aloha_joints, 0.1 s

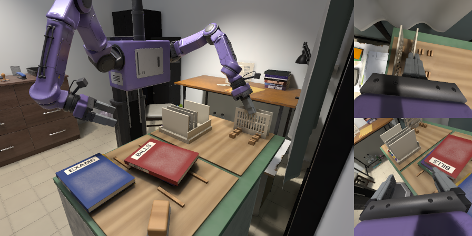R joints 152 24 -54 122 87 -97 51, 333 -384 163, 41 77 -49, 86 -51 -9, 94. L joints 117 15 43 82 74 48 59, 679 108 127, 58 2 -82, 0 -100 -3, 3. Torso joints 703. Base. Camera 938 -713 433, -60 70 -40, 76 65 0
[2.050, 0.255, 0.746, 1.432, 1.297, 0.843, 1.024, 0.03, 2.657, 0.413, -0.945, 2.135, 1.521, -1.698, 0.895, 1.00, 0.703, 0.000, 0.000, 0.000]

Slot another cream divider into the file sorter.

[2.115, 0.264, 0.753, 1.444, 1.365, 0.875, 0.958, 0.00, 2.658, 0.413, -0.948, 2.136, 1.521, -1.699, 0.895, 1.00, 0.703, 0.000, 0.000, 0.000]
